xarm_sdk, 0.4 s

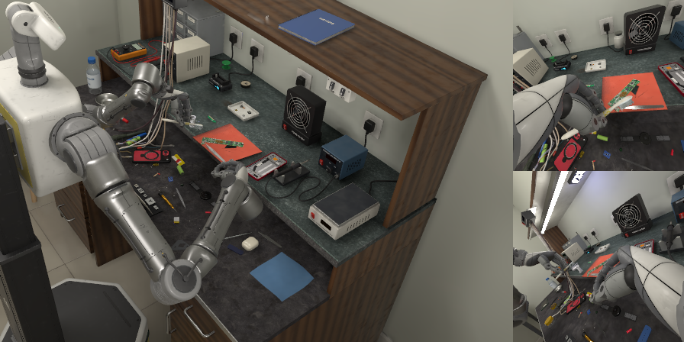R 506 -210 241, -20 92 -33, 97 24 9, 0, tips 19 45 122, 20 58 124, 7 47 74, -11 45 66. L 554 43 264, 5 -34 -94, -95 -31 7, 6, tips 17 -38 134, 25 -61 135, 7 -60 135, -12 -60 131. Base. Camera -344 -1241 1341, 55 55 -63, 75 -65 9
right.set_servo_cartesian([505.7, -210.4, 241.4, 165.1, -70.2, 118.3])
right.set_gripper_position(0)
right.move_thumb(18.8, 44.9, 121.6)
right.move_index(20.1, 57.8, 123.6)
right.move_middle(6.7, 47.0, 73.8)
right.move_ring(-10.6, 44.8, 65.8)
left.set_servo_cartesian([553.5, 43.3, 263.8, 175.9, -19.7, -70.2])
left.set_gripper_position(49)
left.move_thumb(16.5, -38.3, 134.2)
left.move_index(25.1, -60.8, 135.4)
left.move_middle(6.9, -60.2, 135.0)
left.move_ring(-11.7, -59.7, 130.7)
base.move(0.0, 0.0, 0.0)

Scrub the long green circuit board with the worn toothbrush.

right.set_servo_cartesian([558.0, -164.9, 234.9, 171.9, -49.4, 125.1])
right.move_thumb(18.7, 47.2, 120.7)
right.move_index(19.8, 55.0, 122.5)
right.move_middle(6.6, 47.0, 73.8)
left.set_servo_cartesian([553.6, 38.2, 272.3, 177.0, -5.3, -67.2])
left.set_gripper_position(0)
left.move_thumb(11.5, -60.4, 126.0)
left.move_index(23.4, -48.5, 130.7)
left.move_middle(5.6, -52.3, 131.4)
left.move_ring(-11.5, -58.6, 130.5)
base.move(-0.1, 0.0, 0.0)
